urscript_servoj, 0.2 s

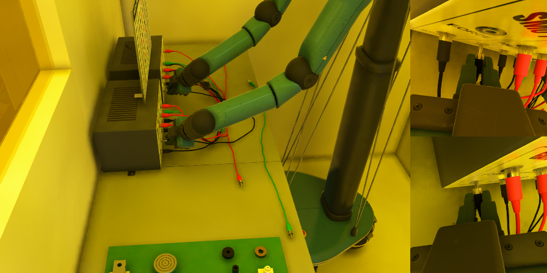R joints -27 29 42 -50 -66 36, 628 -106 56, 50 -54 -68, 0 -79 62, 12. L joints 14 19 58 47 -62 -21, 626 209 56, 48 -54 -69, 1 -79 62, 12. Torso joints 832. Base. Camera 552 1250 895, -3 -78 -62, -100 5 -2
servoj([-0.4797, 0.5048, 0.7330, -0.8785, -1.1533, 0.6356]) # right
rq_move(222) # right
servoj([0.2513, 0.3373, 1.0105, 0.8144, -1.0776, -0.3711]) # left
rq_move(222) # left
set_torso([0.832])
set_base([0.000, 0.000, 0.0000])

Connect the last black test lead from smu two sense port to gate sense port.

servoj([-0.4767, 0.5212, 0.7031, -0.8905, -1.1379, 0.6497]) # right
rq_move(238) # right
servoj([0.2464, 0.3555, 0.9806, 0.8250, -1.0463, -0.3823]) # left
rq_move(238) # left
set_base([0.000, 0.000, 0.0002])
